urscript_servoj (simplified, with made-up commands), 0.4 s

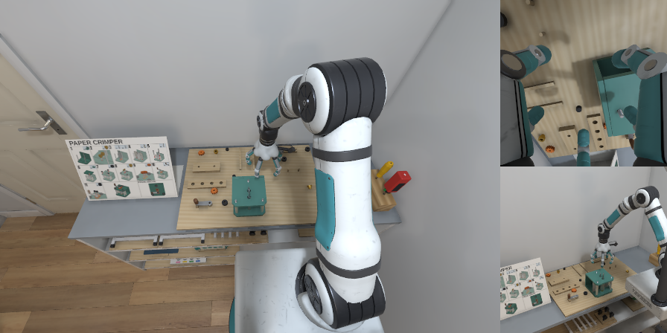R joints -10 32 109 1 40 -103, 558 96 175, -1 1 -100, -39 92 1, 117, tips 0 -70 147, 61 -20 147, 39 53 147, -38 53 147, -61 -20 147. Torso joints 768. Base. Camera 16 184 905, 59 -3 -81, -5 -100 0
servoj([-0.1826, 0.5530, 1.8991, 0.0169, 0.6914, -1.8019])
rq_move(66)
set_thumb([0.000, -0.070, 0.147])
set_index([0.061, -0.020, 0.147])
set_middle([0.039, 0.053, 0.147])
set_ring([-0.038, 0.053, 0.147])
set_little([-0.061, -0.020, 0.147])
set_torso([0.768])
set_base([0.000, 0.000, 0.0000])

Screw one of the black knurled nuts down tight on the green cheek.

servoj([-0.0604, 0.7283, 1.6718, 0.0051, 0.7392, -2.1939])
rq_move(115)
set_thumb([0.000, -0.057, 0.147])
set_index([0.043, -0.014, 0.147])
set_middle([0.028, 0.038, 0.147])
set_ring([-0.027, 0.038, 0.147])
set_little([-0.044, -0.014, 0.147])
set_base([0.000, 0.000, 0.0002])
